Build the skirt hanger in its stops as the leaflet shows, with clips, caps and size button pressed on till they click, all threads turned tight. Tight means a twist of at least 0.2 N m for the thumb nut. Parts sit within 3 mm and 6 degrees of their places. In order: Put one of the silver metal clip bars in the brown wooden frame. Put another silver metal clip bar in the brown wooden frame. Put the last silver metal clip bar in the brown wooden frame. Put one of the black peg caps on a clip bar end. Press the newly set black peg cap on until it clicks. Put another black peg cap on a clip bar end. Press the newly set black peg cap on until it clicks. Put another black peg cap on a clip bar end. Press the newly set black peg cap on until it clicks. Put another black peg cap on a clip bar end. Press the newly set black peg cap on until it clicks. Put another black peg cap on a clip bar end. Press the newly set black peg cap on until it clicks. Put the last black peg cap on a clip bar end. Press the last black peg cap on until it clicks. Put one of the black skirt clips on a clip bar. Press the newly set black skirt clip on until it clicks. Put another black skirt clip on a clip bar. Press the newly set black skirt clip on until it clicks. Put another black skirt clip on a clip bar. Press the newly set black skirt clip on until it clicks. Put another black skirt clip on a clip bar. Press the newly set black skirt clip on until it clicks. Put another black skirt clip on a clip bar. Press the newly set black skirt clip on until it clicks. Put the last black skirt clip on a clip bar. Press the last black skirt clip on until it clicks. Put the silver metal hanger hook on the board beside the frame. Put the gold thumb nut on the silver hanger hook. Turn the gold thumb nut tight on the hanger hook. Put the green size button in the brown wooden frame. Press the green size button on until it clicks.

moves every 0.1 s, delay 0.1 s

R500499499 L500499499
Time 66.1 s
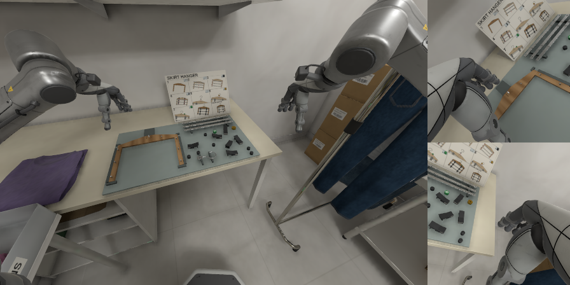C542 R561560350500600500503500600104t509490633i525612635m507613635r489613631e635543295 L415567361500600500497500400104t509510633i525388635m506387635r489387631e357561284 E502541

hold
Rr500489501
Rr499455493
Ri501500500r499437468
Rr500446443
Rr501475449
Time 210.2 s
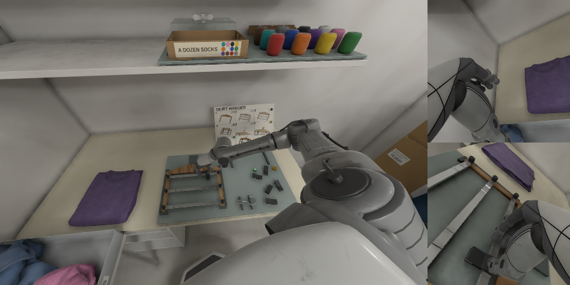C546 R486681365501600502401501489027t515529633i526573636m507572636r489543571e585589347 L349591273500600500548500412104t509510633i525388635m506387635r489387631e360573169 E471546

R504513496t499496502i500503500m500503500
R502503498t499494502i500504500m500504500
R502492500
R510486501498499502500t499493501
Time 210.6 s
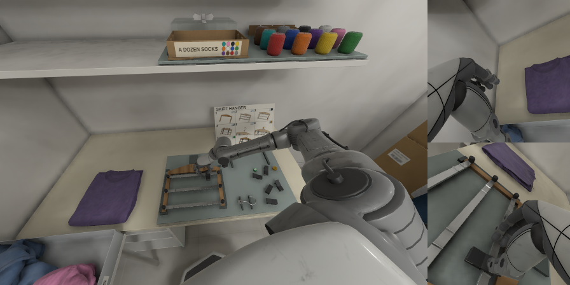C546 R487680364501600501401501489030t515529634i526575636m507575636r489543571e585588347 L349591273500600500548500412104t509510633i525388635m506387635r489387631e360573169 E471546

R522484498499497502500t500498500
R537490496500492501500t500501500
R547496496500487500500t500502499
R551499498500482500500
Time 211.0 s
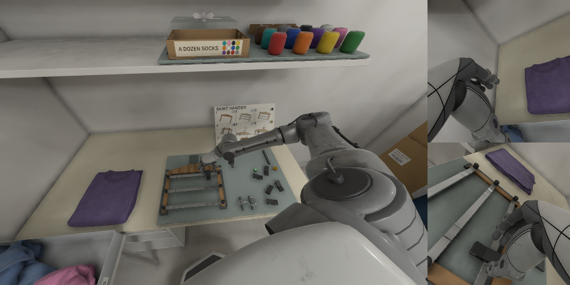C546 R496675363500600500401500483037t514523635i526577636m507576636r489543571e592580346 L349590273500600500548500412104t509510633i525388635m506387635r489387631e360573168 E471546

R552500498499478500500
R552500498499477499500
R553499497499477499500
R553499496499476500500
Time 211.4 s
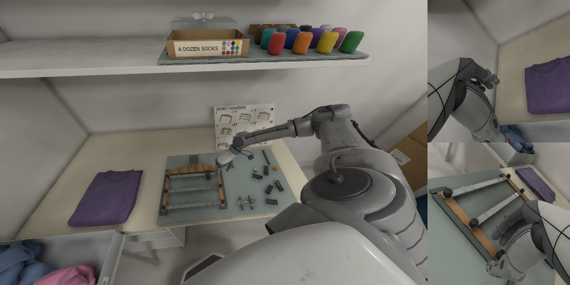C546 R517676363499600501410500455036t514525634i526577636m507576636r489543571e600572343 L349590273500600500548500412104t509510633i525388635m506387635r489387631e360573168 E471546

R553499497499476500500
R554500498499477499500
R554500498499477499500e507494496
R553500498500477499500e506493497
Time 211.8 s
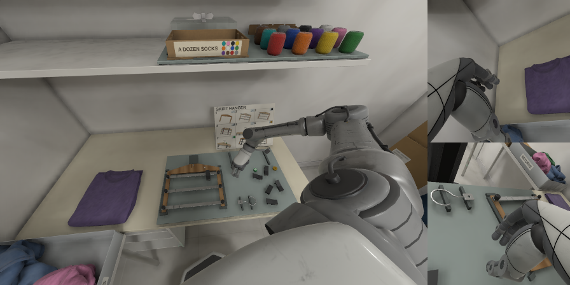C546 R540675362499600500431499428036t514525634i526577636m507576636r489543571e607570339 L349590273500600500548500412104t509510633i525388635m506387635r489387631e360573168 E471546

R552500498500477499500e506493497
R547500497500476498500e504496498
R539501498500477499500
R527505498499482499500
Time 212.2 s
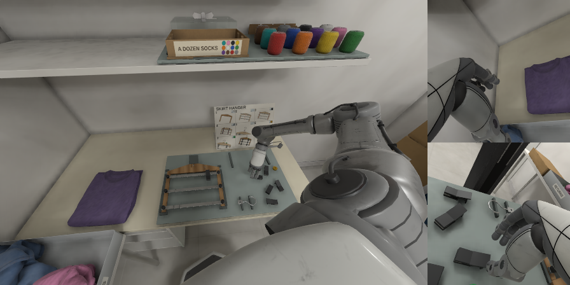C546 R561675361499600500459500409036t514525634i526577636m507576636r489543571e610566337 L349590273500600500548500412104t509510633i525388635m506387635r489387631e360573168 E471546

R517509499499488498500
R508506500500493498500
R502502499
hold
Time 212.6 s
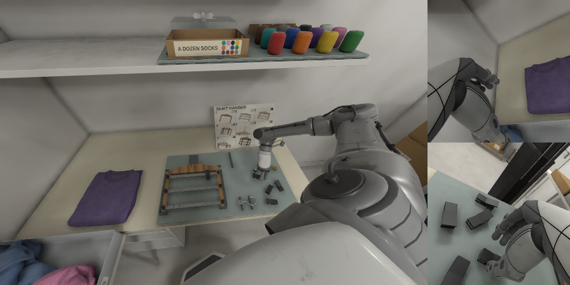C546 R570678361500600499478499402036t514525634i526577636m507576636r489543571e610568337 L349590273500600500548500412104t509510633i525388635m506387635r489387631e360573168 E471546

hold
R500508500t500502500i500497500m500497500
R500517501500501500500t501505500i500494500m500494500
R500518500i500494500
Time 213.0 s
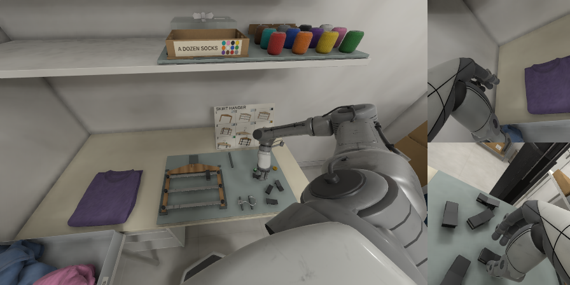C546 R569679361500600499479499402035t514525634i526576636m507576636r489543571e609569338 L349590273500600500548500412104t509510633i525388635m506387635r489387631e360573168 E471546

R500514499t501504500i500494500m500494500
R501507499t501504500i500494499m500494499
Rt501504500i500494499m500494499
Rt500499500i500497500m500499500
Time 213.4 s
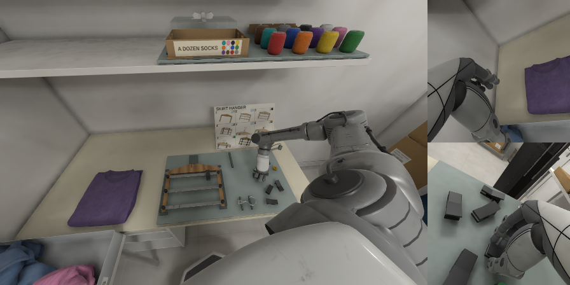C546 R570686361500600499478499403023t515530634i526569636m507568636r489543571e607574338 L349590273500600500548500412104t509510633i525388635m506387635r489387631e360573168 E471546

Rt501508498i499497499m500497499r500500499
Rt502517495i498494498m500493497r500500497
Rt502523493i498491497m499490496
Rt502521494r500500497
